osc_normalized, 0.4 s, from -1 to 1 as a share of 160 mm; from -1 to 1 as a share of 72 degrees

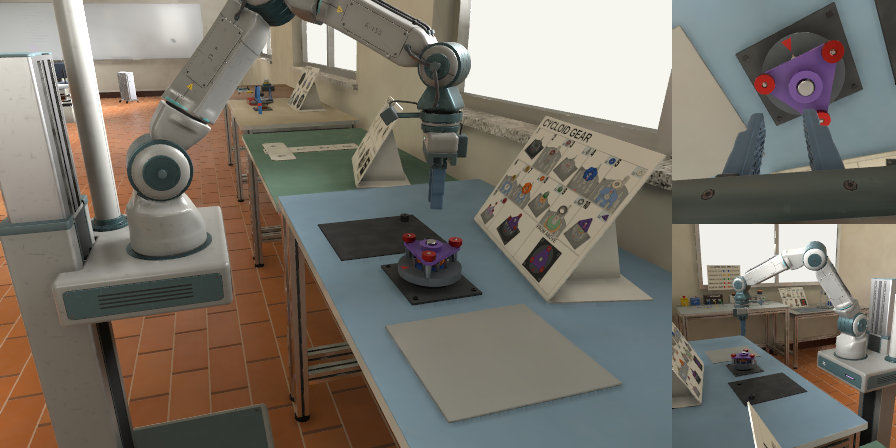R 531 -221 176, 0 -1 -100, 36 93 -1, 32. Base. Camera 150 -957 441, 24 90 -36, 96 -26 -1

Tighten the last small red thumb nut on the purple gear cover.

[0.119, 0.147, 0.306, 0.001, -0.001, 0.460, 0.42, 0.000, 0.000, 0.000]
